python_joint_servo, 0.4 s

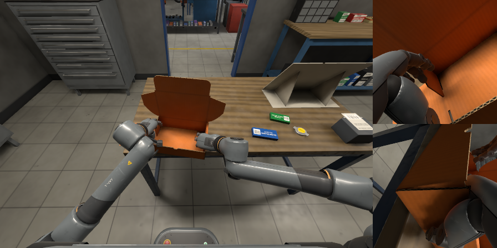R joints 30 62 -70 122 2 -35 11, 505 -89 823, 60 -14 -79, 25 97 2, 8, tips 13 35 123, 25 58 124, 6 61 124, -14 61 121. L joints 2 26 -30 127 0 -77 33, 505 145 872, 13 1 -99, -98 13 -12, 96, tips 17 20 118, 30 -113 119, 6 -103 123, -19 -114 117. Torso joints 639. Base. Head 0 49. Camera 122 0 1392, 66 0 -75, 0 -100 0
right.servo_j([0.523, 1.088, -1.229, 2.136, 0.031, -0.615, 0.194])
right.gripper.move(0.008)
right.move_thumb(0.013, 0.035, 0.123)
right.move_index(0.025, 0.058, 0.124)
right.move_middle(0.006, 0.061, 0.124)
right.move_ring(-0.014, 0.061, 0.121)
left.servo_j([0.040, 0.459, -0.519, 2.215, 0.006, -1.342, 0.571])
left.gripper.move(0.096)
left.move_thumb(0.017, 0.020, 0.118)
left.move_index(0.030, -0.113, 0.119)
left.move_middle(0.006, -0.103, 0.123)
left.move_ring(-0.019, -0.114, 0.117)
torso.move(0.639)
base.move(0.000, 0.000, 0.000)
head.move(0.001, 0.850)

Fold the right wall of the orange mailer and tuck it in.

right.servo_j([0.455, 1.047, -1.211, 2.068, -0.095, -0.574, 0.209])
right.gripper.move(0.000)
right.move_thumb(0.018, 0.046, 0.121)
right.move_index(0.025, 0.057, 0.123)
right.move_ring(-0.014, 0.059, 0.121)
left.servo_j([0.060, 0.454, -0.514, 2.188, 0.038, -1.362, 0.565])
left.move_index(0.030, -0.114, 0.119)
left.move_middle(0.006, -0.114, 0.122)
left.move_ring(-0.019, -0.115, 0.117)
torso.move(0.637)
